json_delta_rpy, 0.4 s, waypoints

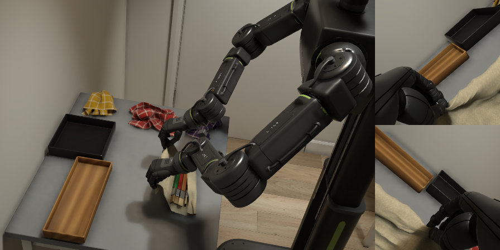R 460 -38 96, 13 5 -99, 99 1 13, 0, tips 14 40 102, 21 47 105, 3 45 104, -11 42 102, -24 43 91. L 460 128 97, 13 -5 -99, -99 0 -13, 0, tips 12 -41 101, 19 -46 104, 4 -46 105, -11 -42 102, -23 -44 92. Base. Camera 336 1093 1111, 5 -78 -63, -98 -15 11

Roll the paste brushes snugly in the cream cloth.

{"right": {"position": {"x": 36.2, "y": 0.6, "z": -26.7}, "rotation": {"roll": 0.3, "pitch": 0.1, "yaw": -0.3}, "thumb": {"thumb_x": 1.8, "thumb_y": 19.4, "thumb_z": -11.2}, "index": {"index_x": -4.5, "index_y": -14.6, "index_z": -6.3}, "middle": {"middle_x": 0.6, "middle_y": -6.0, "middle_z": -3.0}, "ring": {"ring_x": 0.0, "ring_y": -0.1, "ring_z": 0.0}, "little": {"little_x": 0.1, "little_y": 0.0, "little_z": 0.0}}, "left": {"position": {"x": 35.7, "y": 0.7, "z": -26.6}, "rotation": {"roll": 0.1, "pitch": -0.3, "yaw": 0.2}, "thumb": {"thumb_x": 3.9, "thumb_y": -18.4, "thumb_z": -10.6}, "index": {"index_x": -1.9, "index_y": 12.5, "index_z": -5.9}, "middle": {"middle_x": -0.2, "middle_y": 6.1, "middle_z": -3.0}, "ring": {"ring_x": 0.0, "ring_y": 0.1, "ring_z": 0.0}, "little": {"little_x": -0.8, "little_y": -0.2, "little_z": 0.0}}, "base": {"forward": 0.0, "left": 0.1, "turn_left": 0.0}}
